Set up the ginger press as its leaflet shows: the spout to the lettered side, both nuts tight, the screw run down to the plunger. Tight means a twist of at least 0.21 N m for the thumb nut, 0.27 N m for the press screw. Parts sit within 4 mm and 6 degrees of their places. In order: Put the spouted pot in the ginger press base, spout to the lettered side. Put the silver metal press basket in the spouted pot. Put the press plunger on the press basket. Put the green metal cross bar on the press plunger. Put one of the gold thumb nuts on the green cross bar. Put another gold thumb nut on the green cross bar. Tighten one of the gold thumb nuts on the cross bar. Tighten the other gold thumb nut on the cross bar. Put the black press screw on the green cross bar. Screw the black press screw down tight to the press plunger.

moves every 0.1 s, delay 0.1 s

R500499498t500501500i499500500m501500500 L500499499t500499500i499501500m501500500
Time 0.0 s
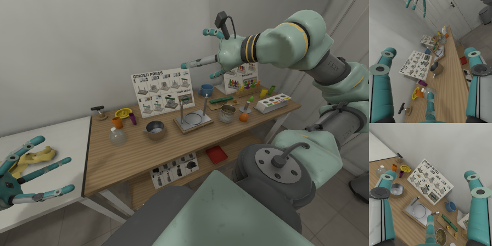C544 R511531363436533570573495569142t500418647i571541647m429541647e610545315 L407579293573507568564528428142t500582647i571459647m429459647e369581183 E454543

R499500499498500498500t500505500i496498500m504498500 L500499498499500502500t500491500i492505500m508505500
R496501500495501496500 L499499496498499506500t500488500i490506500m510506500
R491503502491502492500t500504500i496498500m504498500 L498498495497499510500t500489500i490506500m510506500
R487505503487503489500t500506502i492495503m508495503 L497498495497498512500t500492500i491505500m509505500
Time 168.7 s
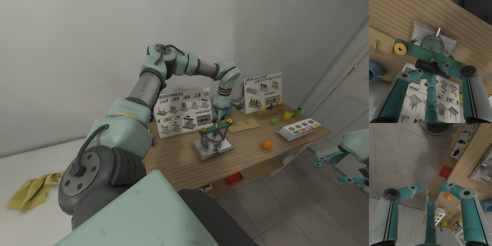C544 R604585292504600505480496598042t500471647i525514647m476515646e620545224 L542609377501600499473499404014t500526646i499490640m491499644e474533359 E548543

Li510518500
hold
L500498497t500485494i506508500m513509490
L498498496501501501500t500497499i503501500m500502499
L498497495501497502500t500501500i504499500m496500500
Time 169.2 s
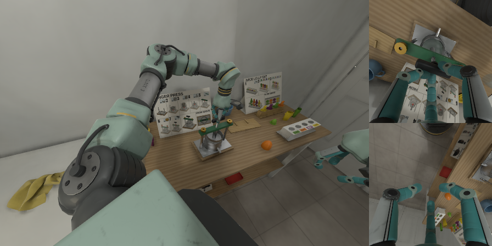C544 R604585292504600505480496598042t500471647i525514647m476515646e620546224 L542609377502600499474499403014t500527646i499490640m491498644e474533359 E548543

L498497495501490502500t500503500i505499500m495500500
L498498496501483501500t500504500i507499501m495500500
L498498496500479501500t500507500i512497503m492496501
L499497497500477500500t500514500i530490506m479486501
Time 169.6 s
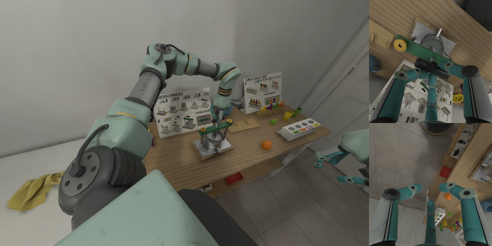C544 R604585292504600505480496598042t500471647i525514647m476515646e620546224 L541609376500600500487500401022t500530646i502487640m485497645e474532359 E548543

L500494498500476500500t500515500i539487505m475482501
L500486498500478500500t500510500i539488503m483486501
L500471498500482500500t500502500i530491500m492493501
L499455497501487499500t500497500i509500500
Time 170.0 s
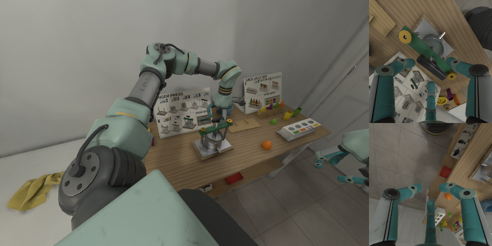C544 R604585293504600505480496598042t500471647i525514647m476515646e620546224 L541605376500600500516500401075t500544647i544474645m463480646e474531358 E548543

L497443495504492497500i494505501m501500500
L493439492509497494500i488506501
L488445487514499491500m501500500
L482454481517500489500i494502500
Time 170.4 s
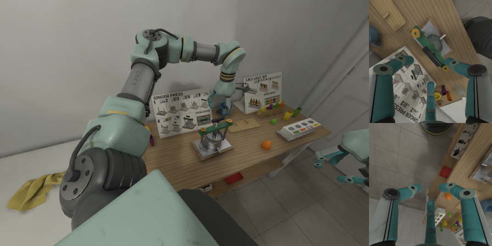C544 R604585293504600505480496598042t500471647i525514647m476515646e620545224 L540586375506599508523507403068t500541647i538478646m464480646e466521356 E548543

L474464472518500488500
L467472465516500489500
L461481459512500492500
L462488459508500495500
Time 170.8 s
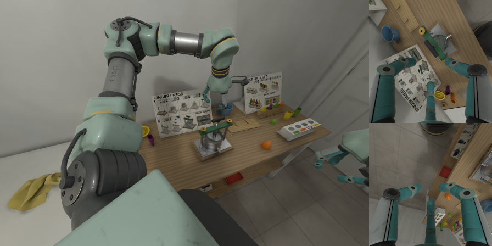C544 R604585293504600505480495598042t500471647i525514647m476515646e620546224 L530576365519594528525522406066t500541646i536479646m464480647e448517354 E548543

L468493466
L479496476
L489498487
hold
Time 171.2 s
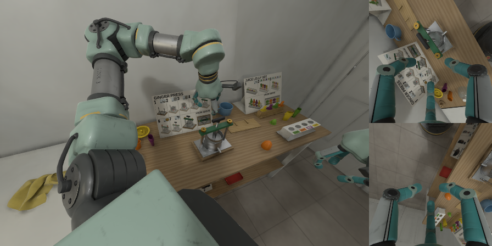C544 R604585293504600505480496598042t500471647i525514647m476515646e620546224 L522574357521593531525525407066t500541646i536479646m464480647e441517353 E548543

L499499497
L500498498500500500500
L499498498
hold
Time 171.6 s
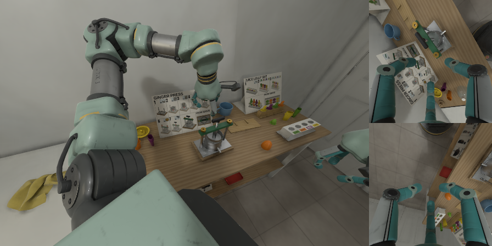C544 R604585293504600505480496598042t500471647i525514647m476515646e620546224 L521574356521593531525525407066t500541646i536479646m464480647e440518352 E548543

hold
hold
hold
hold
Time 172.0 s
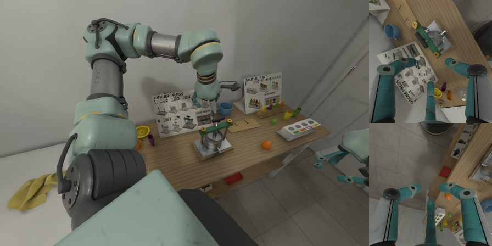C544 R604585293504600505480496598042t500471647i525514647m476515646e620546224 L521574356521593531525525407066t500541646i536479646m464480647e440518352 E548543

hold
hold
hold
hold
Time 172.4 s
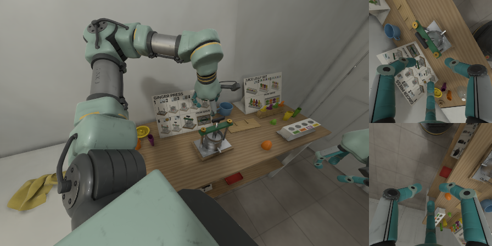C544 R604585293504600505480496598042t500471647i525514647m476515646e620546224 L521574356521593531525525407066t500541646i536479646m464480647e440518352 E548543

hold
hold
hold
hold
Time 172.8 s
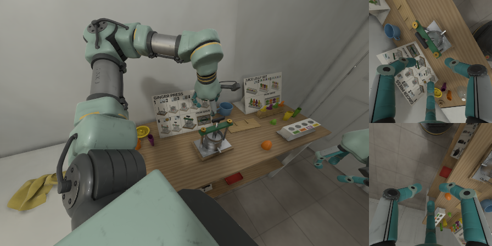C544 R604585293504600505480496598042t500471647i525514647m476515646e620546224 L521574356521593531525525407066t500541646i536479646m464480647e440518352 E548543

done
